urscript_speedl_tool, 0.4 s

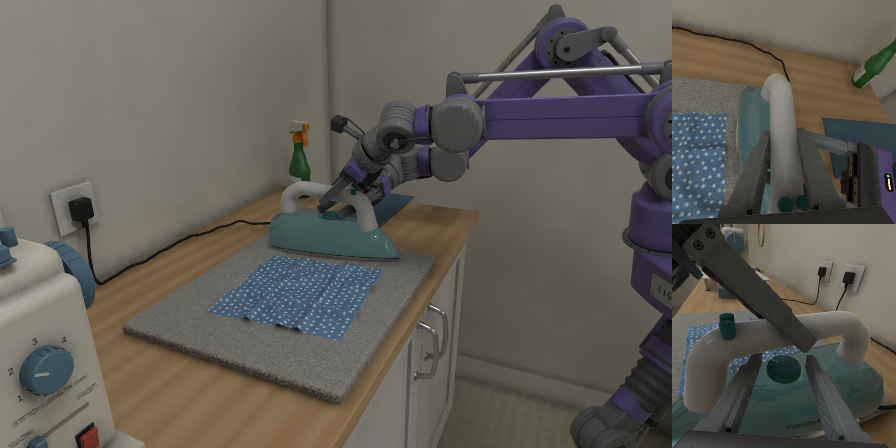R -14 351 964, -72 26 -64, -66 0 75, 52. L -21 313 965, -52 67 54, 42 -34 84, 29. Camera 457, -1 37 93, 100 2 0

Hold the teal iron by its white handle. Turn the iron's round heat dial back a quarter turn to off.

speedl(in_tool([0.000, -0.001, 0.000, -0.06, 0.00, 0.01]), a=5) # right
rq_move(88) # right
speedl(in_tool([0.000, 0.000, 0.000, 0.00, 0.00, 0.00]), a=5) # left
rq_move(255) # left
